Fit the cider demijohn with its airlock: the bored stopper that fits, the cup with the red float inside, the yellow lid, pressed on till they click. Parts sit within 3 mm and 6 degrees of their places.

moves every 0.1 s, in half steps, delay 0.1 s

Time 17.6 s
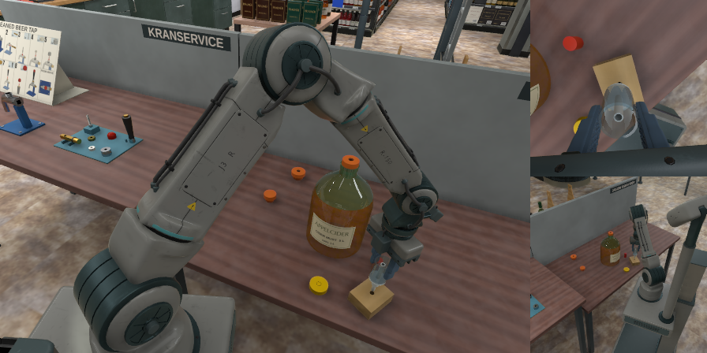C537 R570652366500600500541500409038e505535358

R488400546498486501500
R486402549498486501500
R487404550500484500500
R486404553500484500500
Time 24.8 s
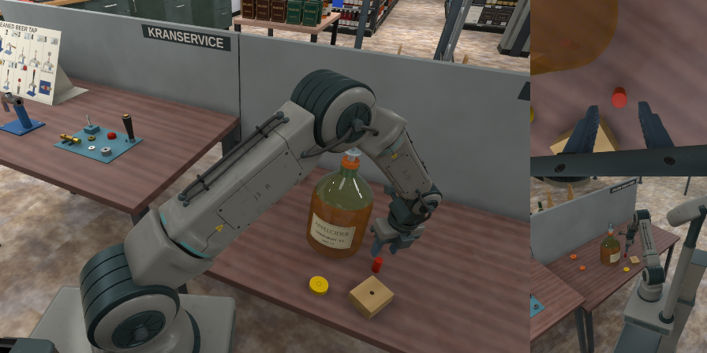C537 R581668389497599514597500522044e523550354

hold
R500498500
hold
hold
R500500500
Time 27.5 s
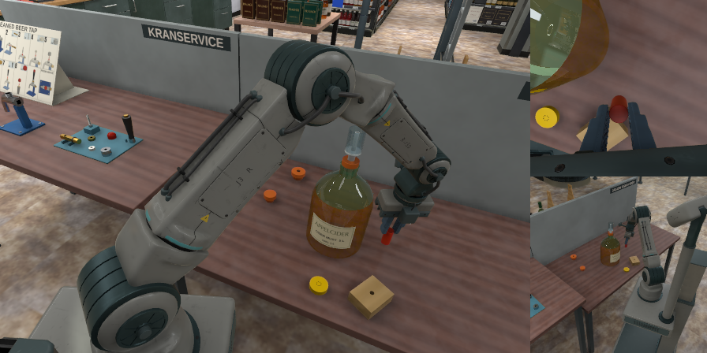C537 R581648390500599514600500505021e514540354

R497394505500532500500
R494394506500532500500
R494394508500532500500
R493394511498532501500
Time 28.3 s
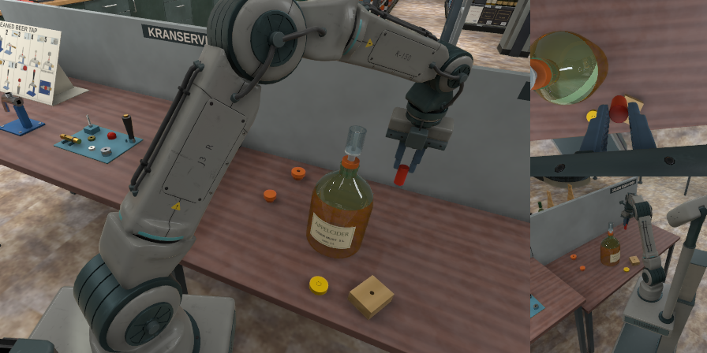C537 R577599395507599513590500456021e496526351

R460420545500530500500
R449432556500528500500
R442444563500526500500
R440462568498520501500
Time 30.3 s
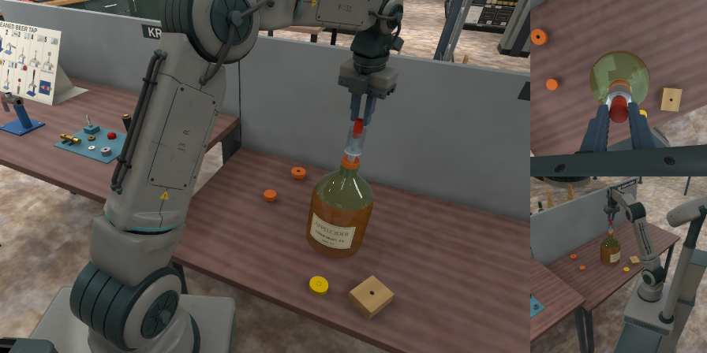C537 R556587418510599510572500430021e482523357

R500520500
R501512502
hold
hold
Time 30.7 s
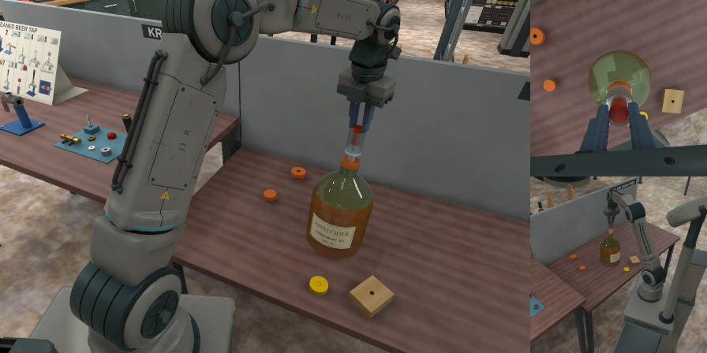C537 R556591418510599510572500430021e482523357

hold
R500500500500500500508
hold
hold
hold
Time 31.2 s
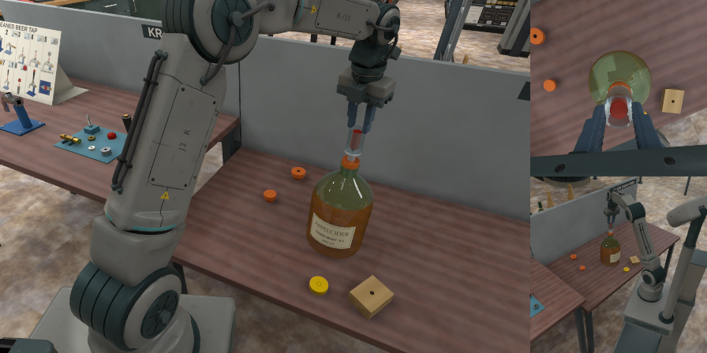C537 R556591418510599510572500430029e482523357

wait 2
R498488494
R494480487500500500540
R487488466500502500540
R478510446500502500525
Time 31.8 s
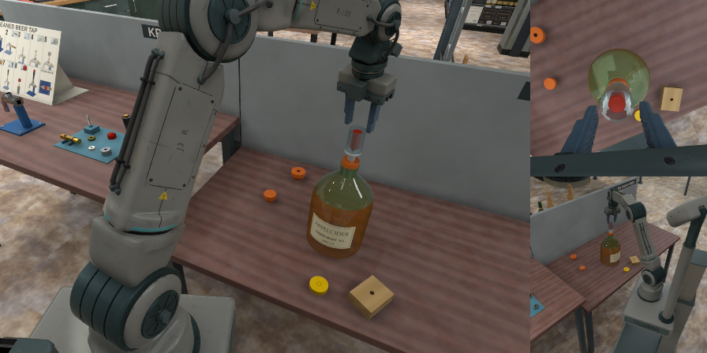C537 R555588416510599510572500430062e481522356

R470534428501502502500
R467552416499502503500
R466566414497504503500
R467574418495506504500
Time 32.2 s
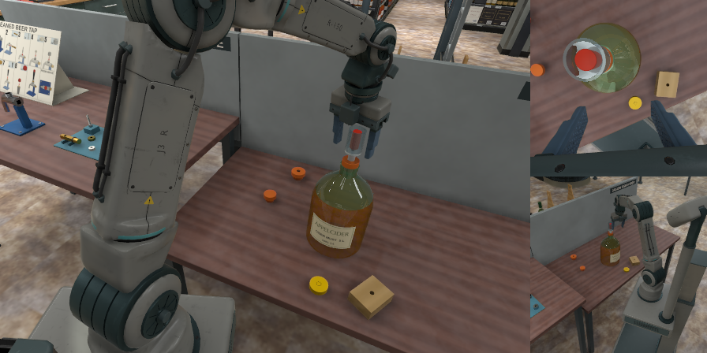C537 R550595402509599510571500429072e476516346

R470582426495508504500
R472586433495508504500
R477594442496506506500
R482600449497506505500
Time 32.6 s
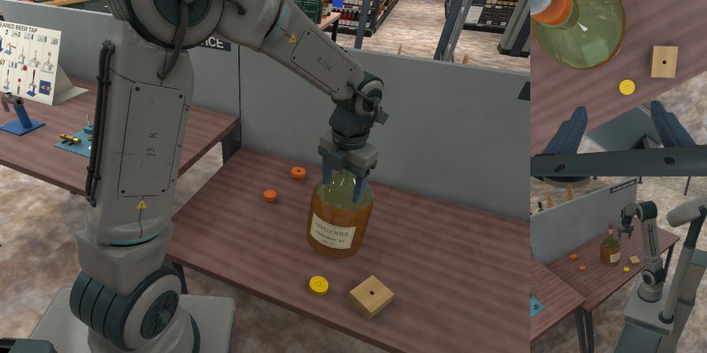C537 R543615384507600506567500425072e473514341

R485606461497506503500
R486606469497508503500e534524548
R489610480496508506500e545534555
R494612487496506506500e556544556
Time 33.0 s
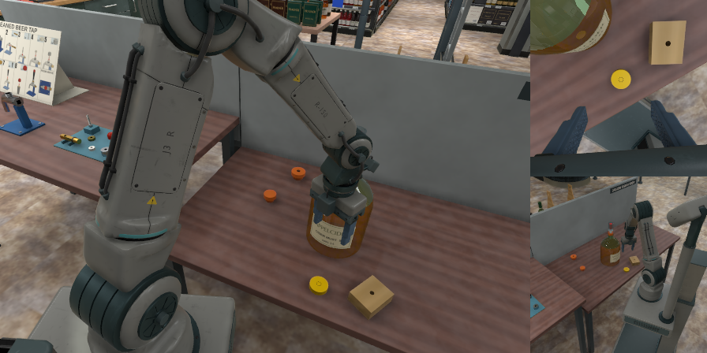C537 R540638376504600503563500422072e479517347

R498612492497506503500
R499610496499506503500
R497608499499504503500
R500600500499504503500
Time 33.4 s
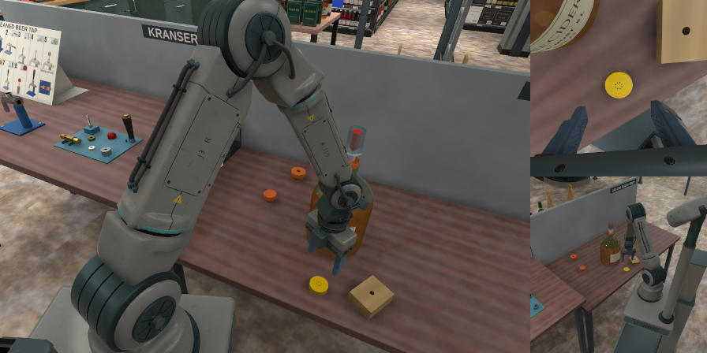C537 R539663375501600501559500419072e492528359

R500574500
R500546500
R500520500
hold
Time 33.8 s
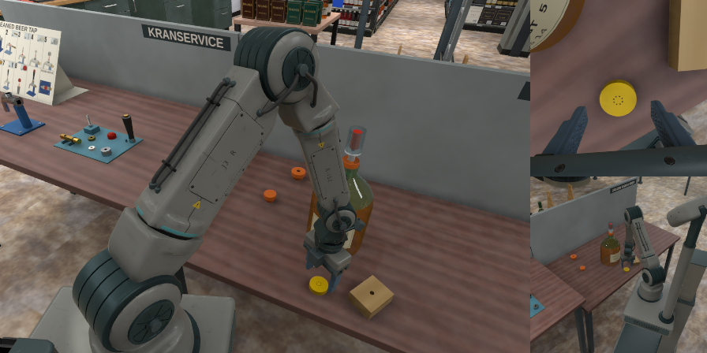C537 R539677375500600500558500419072e503538364

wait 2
R500508500
R500518500
R501528502
R501534502
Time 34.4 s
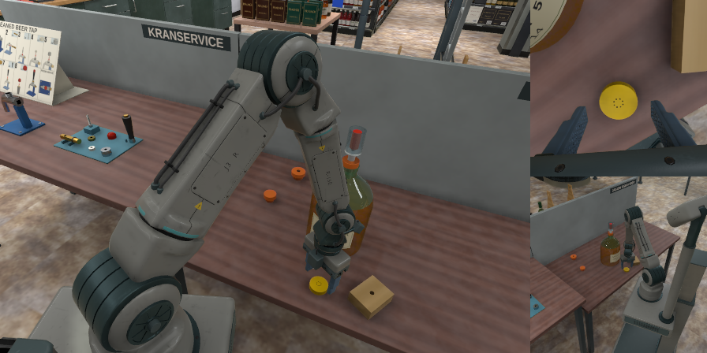C537 R539679375500600500558500419072e505540365

R500532500
R500522500
R500510500
hold
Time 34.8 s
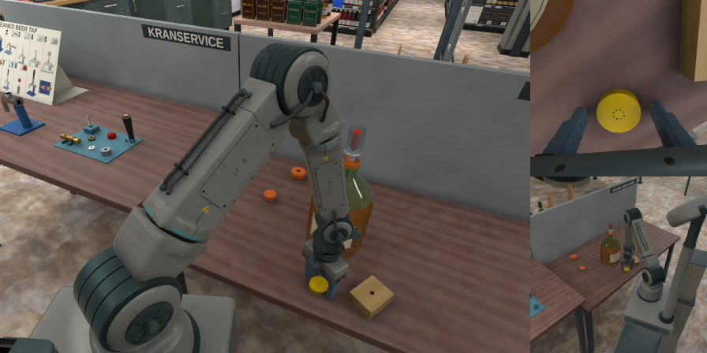C537 R539685375500600500558500419072e509545366

R500500500
R500500500500500500460
R500500500500500500460
R500500500500500500460
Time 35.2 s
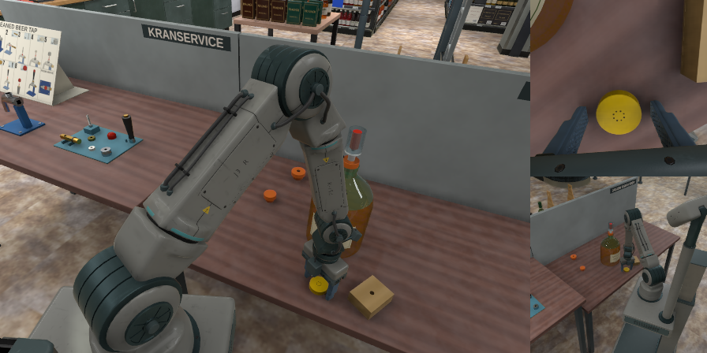C537 R539686375500600500558500419057e509545366

R500500500500500500490
R500500500500500500490
R500500500500500500490
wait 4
R500486500
R500466500
R500438500
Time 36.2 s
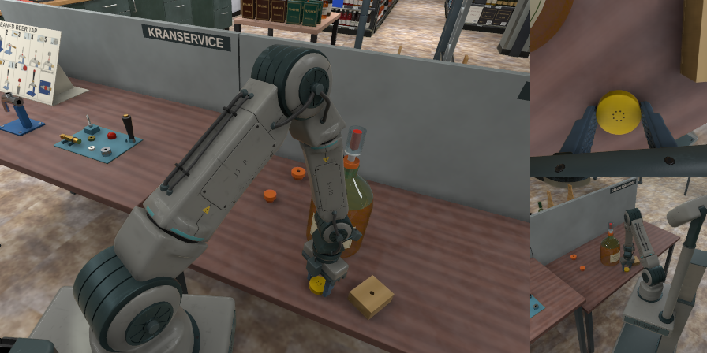C537 R539686375500600500558500419048e508544366

R501414502500498500500
R501400504500496500500
R502394506
R505392509498496501500
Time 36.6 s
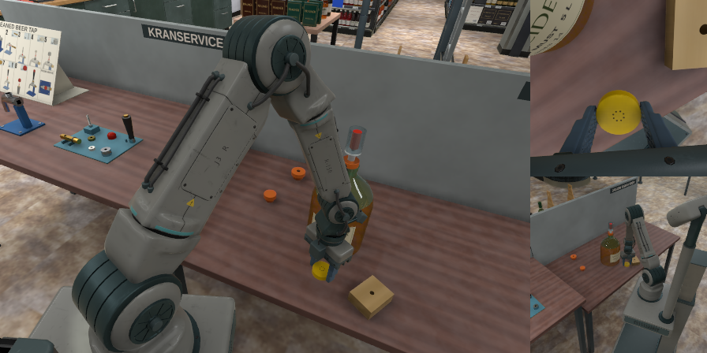C537 R539671376500600501559500419048e498533362

R506392513498494501500
R507392515500494500500
R507394517500494500500
R509394520500494500500
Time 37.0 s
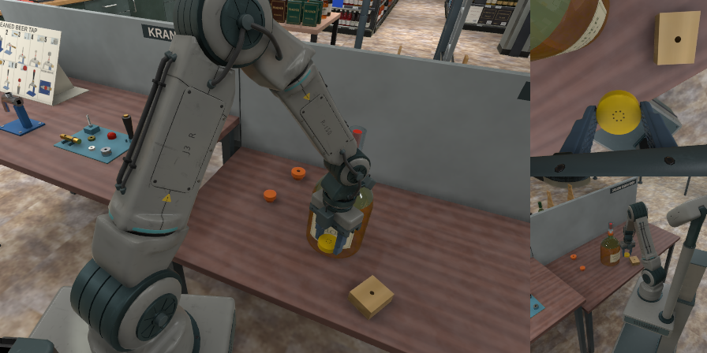C537 R541644378500600500562500422048e485522354

R511396526500494500500
R512396532500494500500
R516398537500494500500
R518402543498494501500
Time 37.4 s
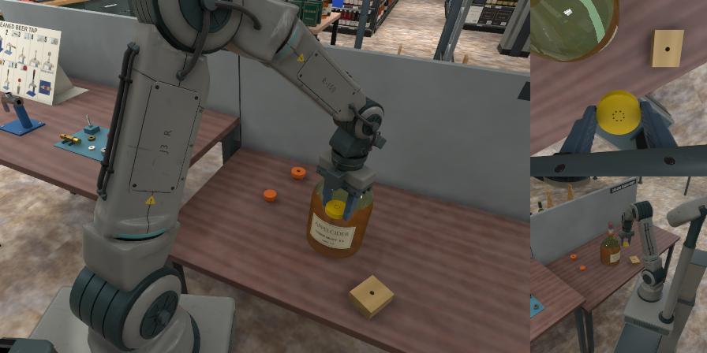C537 R543621383500600500566500425048e477516346

R520406548500494500500
R522410556500494500500
R524414562501494502500
R528422569
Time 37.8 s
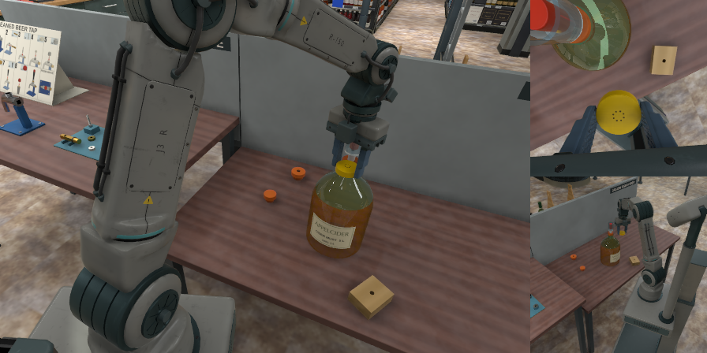C537 R546603392501600500568500427048e476516347

R533432576500496500500
R535448581500496500500
R535464581
R527482563
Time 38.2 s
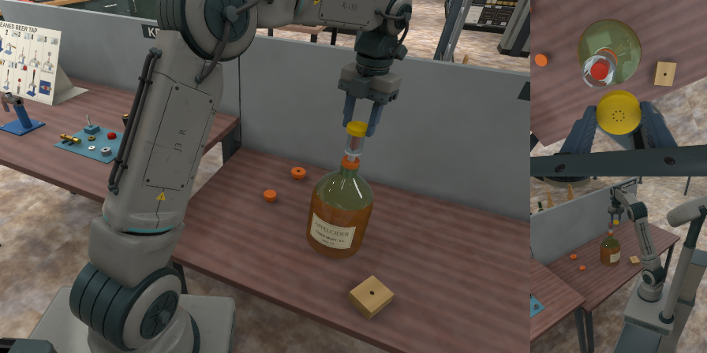C537 R553585409500600499571500430048e483522356

R517494541
R509500520
hold
hold
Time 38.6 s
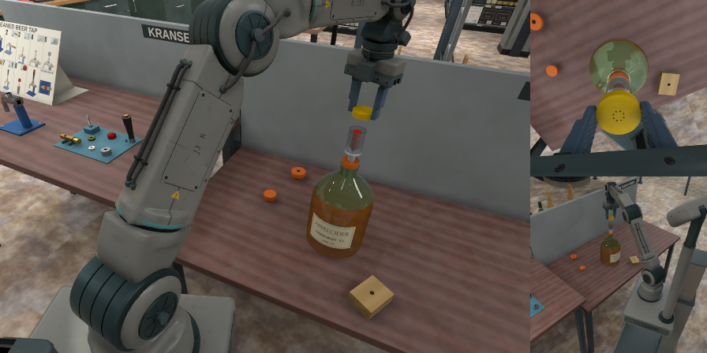C537 R557582419500600500571500430048e489529363

hold
R497508499
R496518495
R494528494
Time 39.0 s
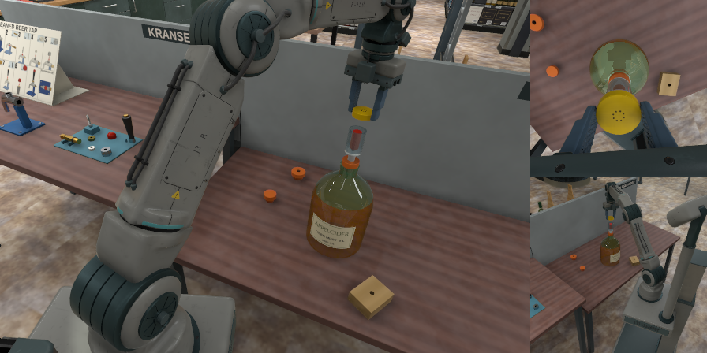C537 R557583419500600500571500430048e488529363

R494532494
R495530497
R497522499
R500516500
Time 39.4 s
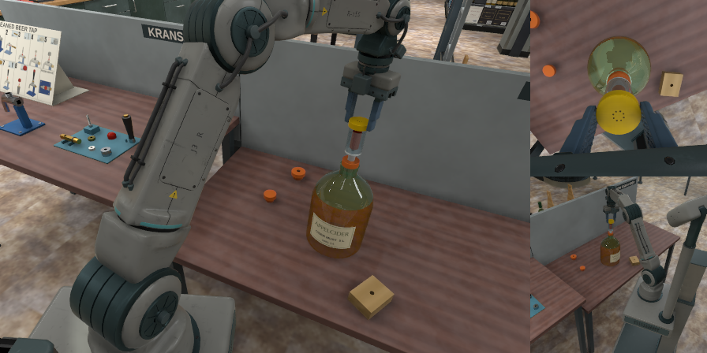C537 R555589417500600500571500430048e487528363

R500510500
R500506500
hold
hold
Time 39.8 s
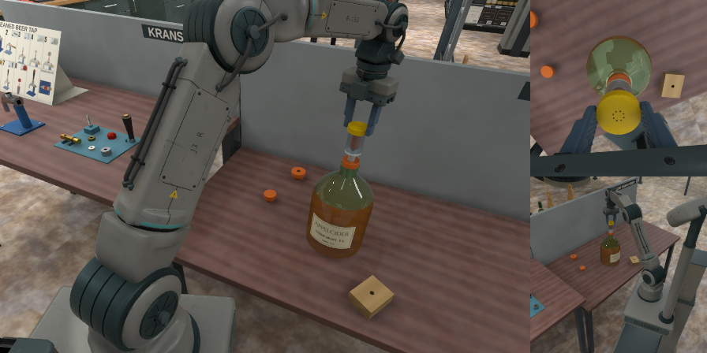C537 R555592417500600500571500430048e487528363

R500506500
R500514500
R498518501
R500520500498498501500
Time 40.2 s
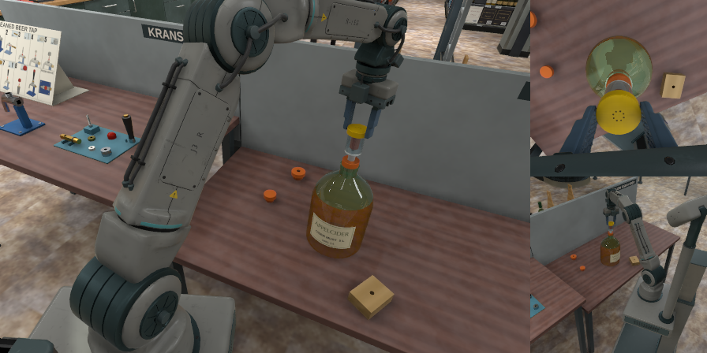C537 R556593417500600500571500430048e487528363

R500526500
R500532500497500503500
R500534500
hold
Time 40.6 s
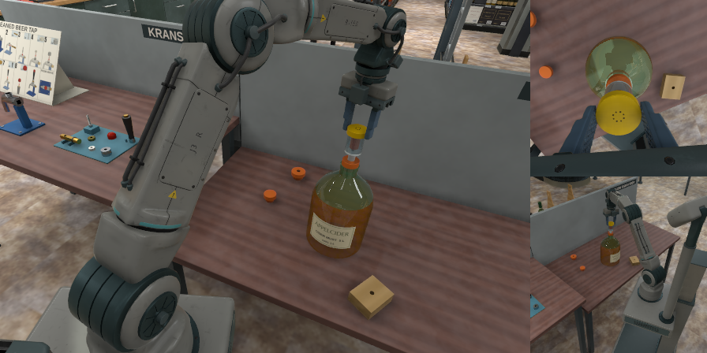C537 R556594417500600500572500430049e487528363

hold
hold
R500518500
R500512500
R500506500500500500500
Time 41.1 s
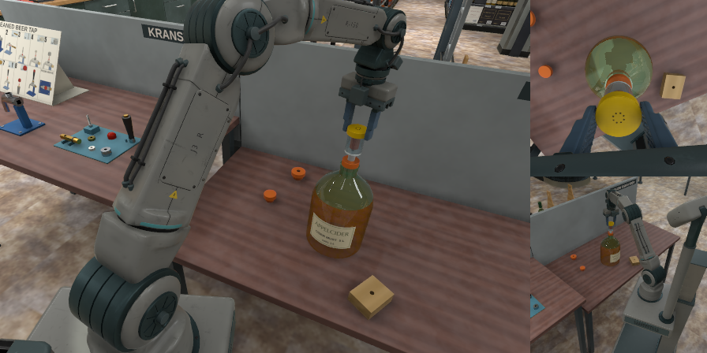C537 R556594417500600499572500430048e487529363

R500502500
R500500500
hold
R500498500
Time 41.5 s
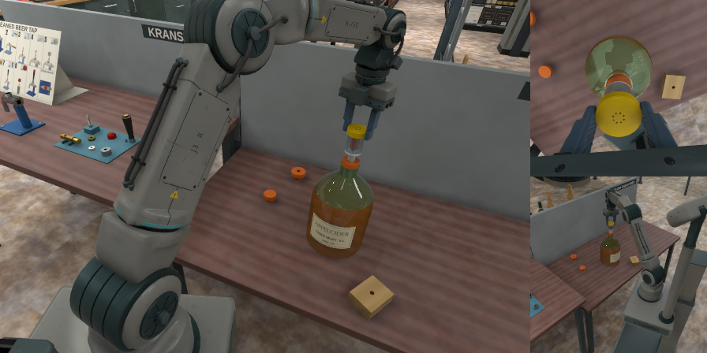C537 R556594417500600499572500430048e487528363

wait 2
R500498500502500499515
hold
R499500498500500500500
hold
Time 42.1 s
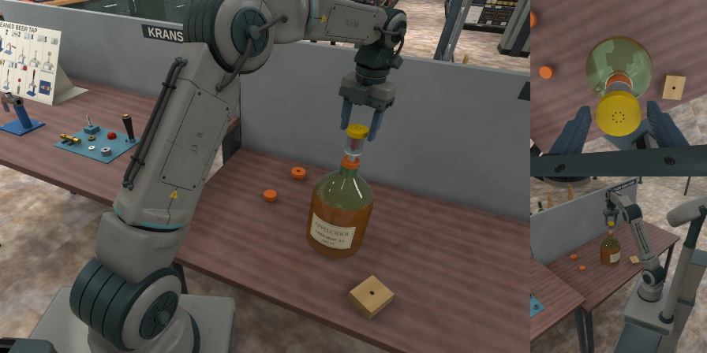C537 R556594417500600500572500430063e487528363

R498494501500500500540
R498484501500500500540
R499466498500500500517
R499448496
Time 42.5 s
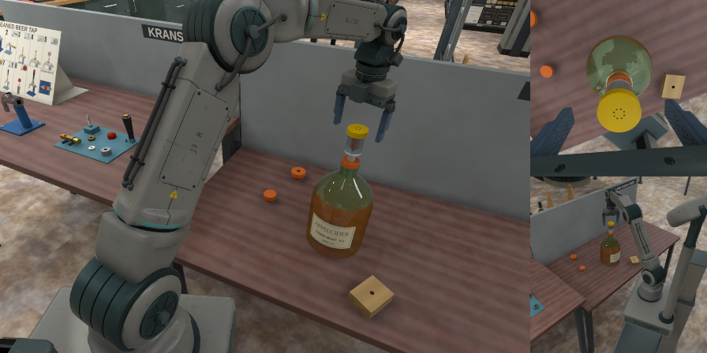C537 R555592417500600500572500430103e487528363

R487438485e484486488
R473442469
R459454457
R456464449
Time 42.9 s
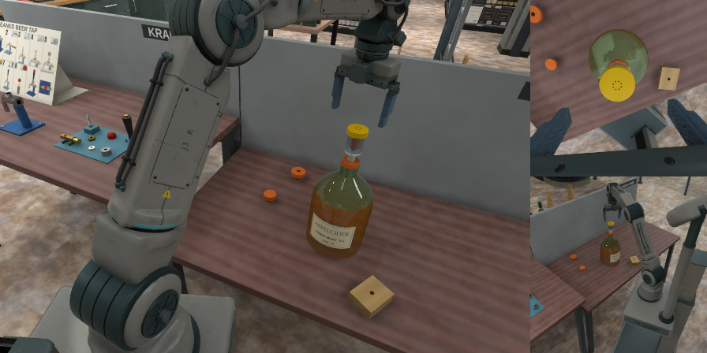C537 R552581414500600500572500430110e483525359

R461476456
R473486469
R486494483
hold
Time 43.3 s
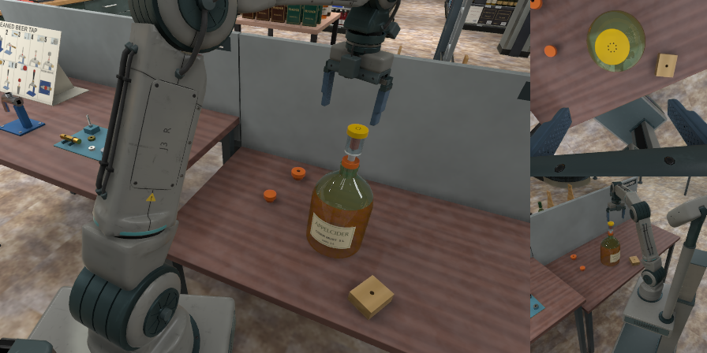C537 R544575404500600500572500430110e476517350

hold
hold
R500500500
hold
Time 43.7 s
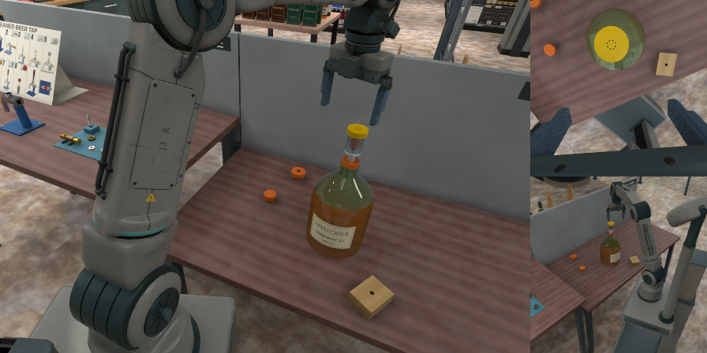C537 R544575404500600500572500430110e475517349

hold
hold
hold
hold
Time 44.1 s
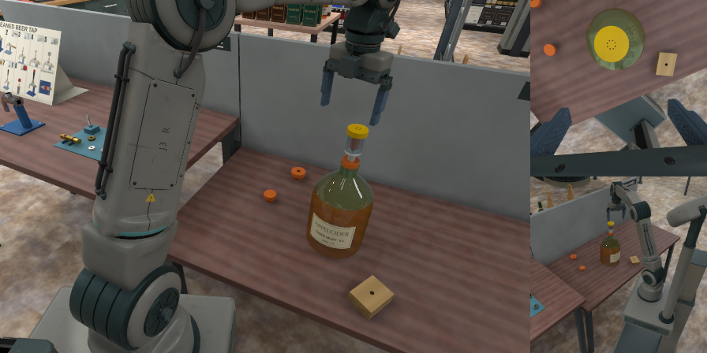C537 R544575404500600500572500430110e475517349

hold
hold
hold
hold
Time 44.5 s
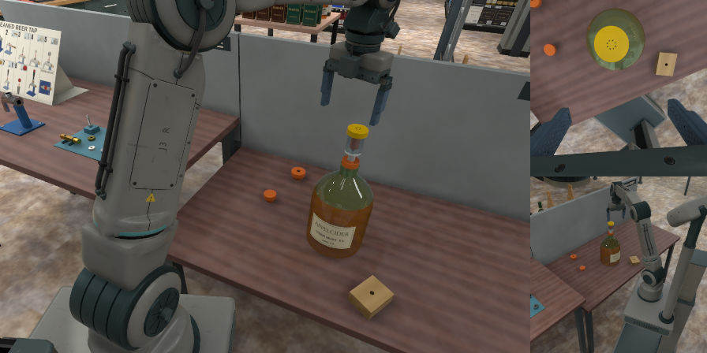C537 R544575404500600500572500430110e475517349

done
